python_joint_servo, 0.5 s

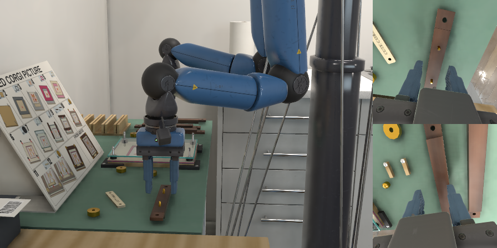R joints 16 -13 115 6 -103 -13, 348 -266 52, 1 11 -99, -2 -99 -11, 42. L joints 31 -16 116 0 -101 -121, 299 349 44, 0 0 -100, -100 0 0, 42. Torso joints 739. Base. Camera 176 1348 418, 7 -97 -23, -100 -7 0
right.servo_j([0.274, -0.219, 2.008, 0.112, -1.805, -0.231])
right.gripper.move(0.042)
left.servo_j([0.544, -0.272, 2.032, -0.003, -1.761, -2.115])
left.gripper.move(0.042)
torso.move(0.739)
base.move(0.000, 0.000, 0.000)

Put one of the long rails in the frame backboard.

right.servo_j([0.235, -0.228, 1.995, 0.005, -1.766, -0.233])
